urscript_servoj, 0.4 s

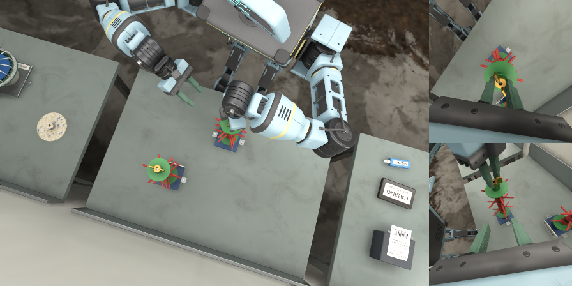R joints 128 43 -74 116 117 -63 -16, 430 -35 1096, 0 71 -71, 100 0 0, 46. L joints 135 31 -76 107 111 -106 -145, 431 116 1081, 0 0 -100, 72 69 0, 23. Torso joints 372. Camera 686 201 1960, -18 -11 -98, -53 85 0
servoj([2.2274, 0.7509, -1.2918, 2.0181, 2.0347, -1.0980, -0.2734]) # right
rq_move(148) # right
servoj([2.3641, 0.5443, -1.3283, 1.8722, 1.9292, -1.8579, -2.5351]) # left
rq_move(202) # left
set_torso([0.372])

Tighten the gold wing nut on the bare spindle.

servoj([2.2297, 0.7513, -1.2905, 2.0187, 2.0359, -1.0991, -0.2722]) # right
servoj([2.4081, 0.5518, -1.3768, 1.8734, 1.9533, -1.8236, -2.5540]) # left
rq_move(114) # left
set_torso([0.371])
